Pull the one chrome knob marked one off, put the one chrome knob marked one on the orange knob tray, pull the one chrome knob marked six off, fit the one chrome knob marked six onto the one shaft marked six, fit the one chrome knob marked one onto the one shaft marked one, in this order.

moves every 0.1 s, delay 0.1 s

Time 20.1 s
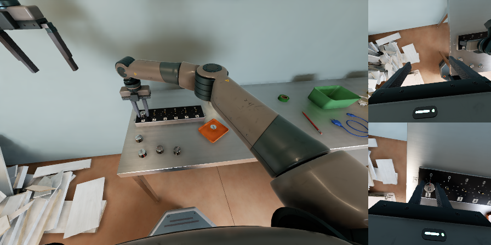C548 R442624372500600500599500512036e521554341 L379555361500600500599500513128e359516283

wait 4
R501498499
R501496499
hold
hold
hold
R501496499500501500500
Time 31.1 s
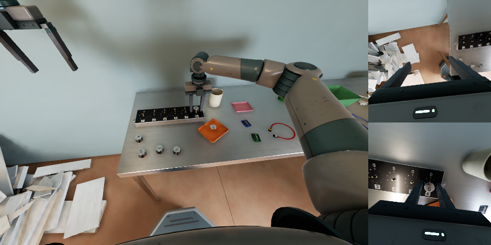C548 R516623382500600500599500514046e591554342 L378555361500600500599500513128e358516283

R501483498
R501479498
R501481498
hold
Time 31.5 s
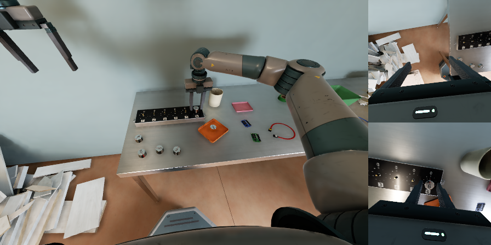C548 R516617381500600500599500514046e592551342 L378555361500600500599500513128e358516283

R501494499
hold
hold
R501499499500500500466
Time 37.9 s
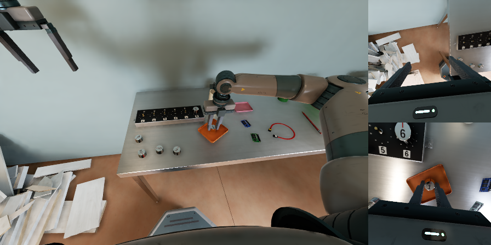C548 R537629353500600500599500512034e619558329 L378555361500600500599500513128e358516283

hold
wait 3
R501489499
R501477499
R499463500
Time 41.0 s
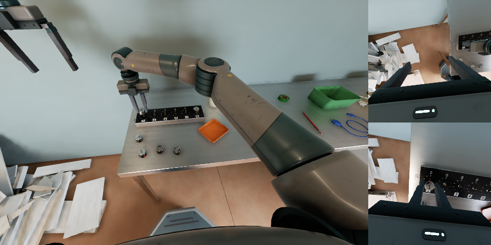C548 R442617372500600500599500513034e521550340 L379555361500600500599500513128e359516283

hold
hold
hold
hold
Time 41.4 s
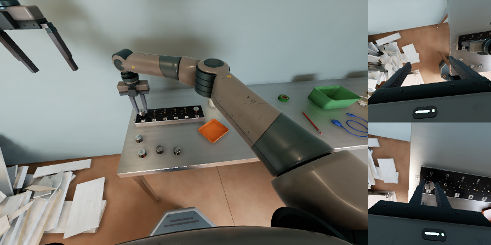C548 R441617372500600500599500514034e521551340 L379555361500600500599500513128e359516283

R503498499
hold
hold
hold
hold
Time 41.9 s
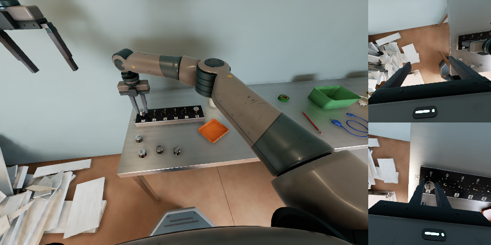C548 R442617372500600500599500514034e522551340 L379555361500600500599500513128e359516283

hold
R501500499
R501502499
R501504499
R501505499
R502505499
R502504499
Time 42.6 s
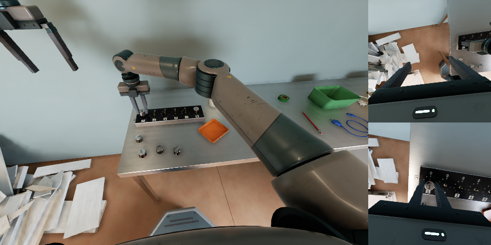C548 R442619372500600500599500514034e522551340 L379555361500600500599500513128e359516283

R502505499
R502505499
R502507499
R502508499
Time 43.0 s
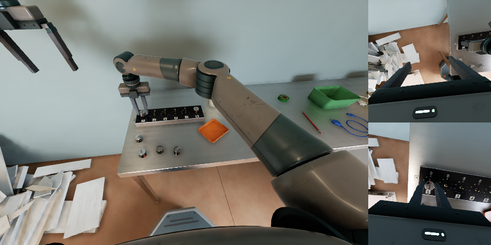C548 R442620372499600500599501514034e522552341 L378555361500600500599500513128e359516283

R501499499
hold
hold
hold
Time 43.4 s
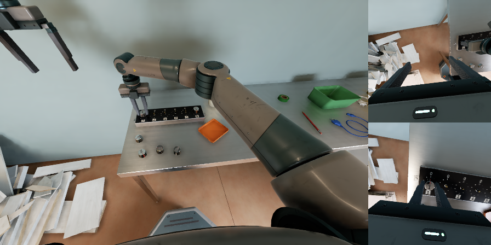C548 R442620372500600500599500514034e522552341 L378555361500600500599500513128e359516283

hold
hold
R502502499
R502506499
R502510499500499500500
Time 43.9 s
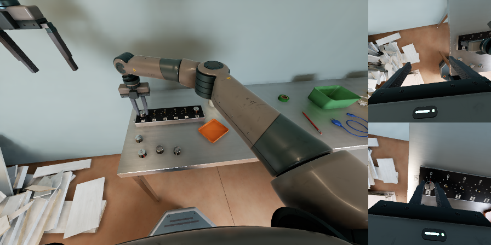C548 R442620372500600500599500514034e522552340 L379555361500600500599500513128e359516283

R502513499500498499500
R502515499500500499500
R502514499500503499500
R502512499
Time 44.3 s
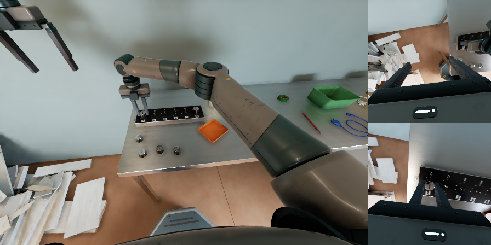C548 R442622372500600500599500514034e521553341 L378555362500600500599500513128e359516284

R502510499499501500500
R502507499
R502504499
R502501499
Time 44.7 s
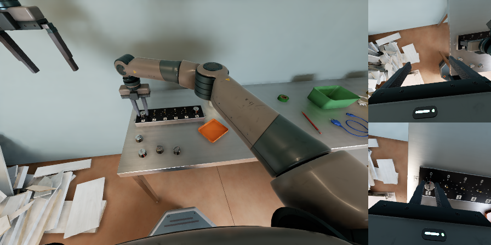C548 R442622372500600500599500513034e521553341 L378555362500600500599500513128e359516284

R502499499
hold
hold
R502498499501500500536
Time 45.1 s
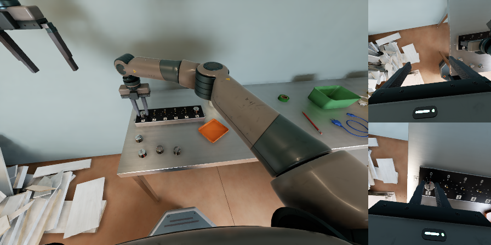C548 R442622372500600499599500513034e522553340 L379555361500600500599500513128e359516283

hold
hold
R501499499
R501498499
R501490499
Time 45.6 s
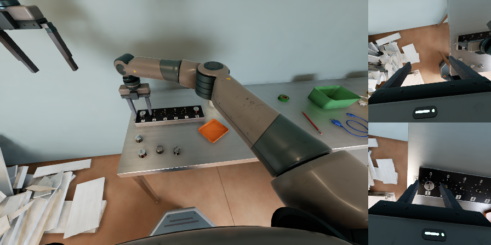C548 R442622372500600500599500513070e522553340 L379555361500600500599500513128e359516283

R501479499
R501463499
R501452499
R501447498
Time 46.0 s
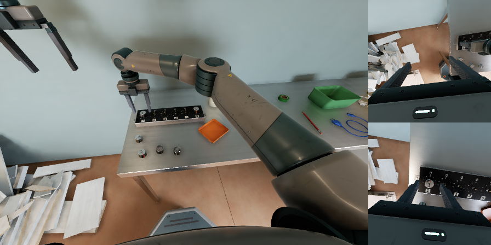C549 R442614372500600500599500513070e522550340 L379555361500600500599500513128e359516283

R501448498
R501455499
R501464499
R502477499
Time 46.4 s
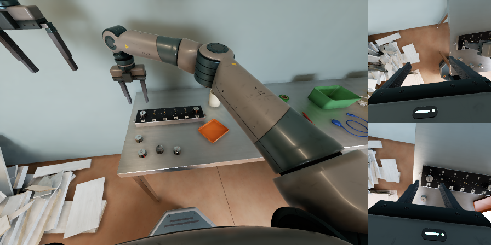C548 R442598372500600500599500513070e521540339 L378555361500600500599500513128e359516283

hold
hold
hold
hold
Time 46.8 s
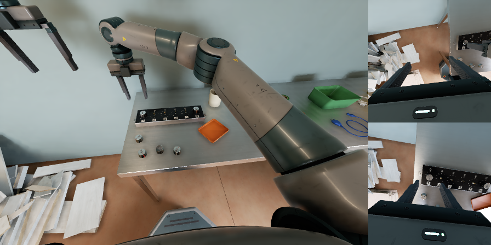C548 R442594372500600500599500513070e520537339 L379555361500600500599500513128e359516283

hold
hold
hold
hold
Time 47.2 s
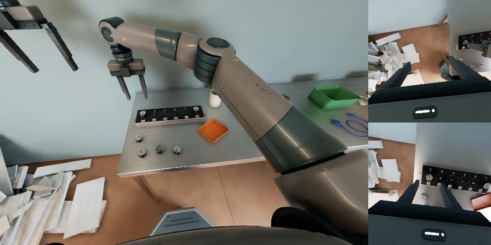C548 R442594372500600500599500513070e520537339 L379555361500600500599500513128e359516283

hold
hold
hold
hold
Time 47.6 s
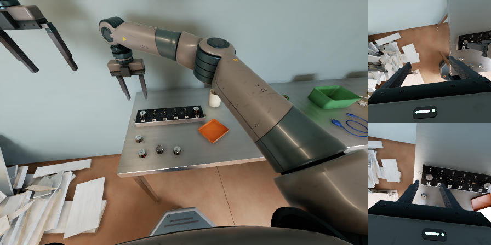C548 R442594372500600500599500513070e520537339 L379555361500600500599500513128e359516283

done
